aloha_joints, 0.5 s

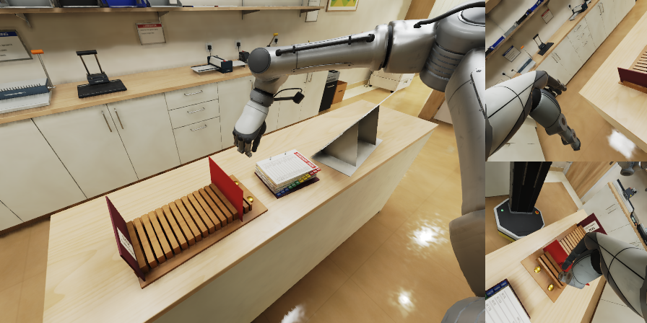R joints 106 60 -97 98 134 -65 -83, 624 -168 231, 26 -10 -96, -58 78 -24, 0, tips 17 40 134, 17 62 136, 6 47 80, -11 44 71. L joints 0 84 45 129 91 -99 35, 430 500 377, 0 0 -100, -100 -1 0, 104, tips 9 10 133, 25 -112 135, 6 -113 135, -11 -113 131. Torso joints 735. Base. Head -14 38. Camera 139 -19 586, 76 -19 -62, -24 -97 0
[-0.003, 1.472, 0.791, 2.248, 1.594, -1.731, 0.617, 1.00, 0.009, 0.010, 0.133, 0.025, -0.112, 0.135, 0.006, -0.113, 0.135, -0.011, -0.113, 0.131, 1.850, 1.046, -1.688, 1.719, 2.342, -1.142, -1.450, 0.00, 0.017, 0.040, 0.134, 0.017, 0.062, 0.136, 0.006, 0.047, 0.080, -0.011, 0.044, 0.071, 0.735, 0.000, 0.000, 0.000, -0.243, 0.662]

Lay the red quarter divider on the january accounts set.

[-0.003, 1.471, 0.793, 2.250, 1.596, -1.732, 0.619, 1.00, 0.009, 0.010, 0.133, 0.025, -0.112, 0.135, 0.007, -0.113, 0.135, -0.011, -0.113, 0.131, 1.729, 0.866, -1.586, 1.516, 2.477, -1.106, -1.213, 0.00, 0.017, 0.040, 0.134, 0.017, 0.063, 0.135, 0.006, 0.047, 0.079, -0.011, 0.044, 0.070, 0.735, 0.000, 0.000, 0.000, -0.244, 0.662]
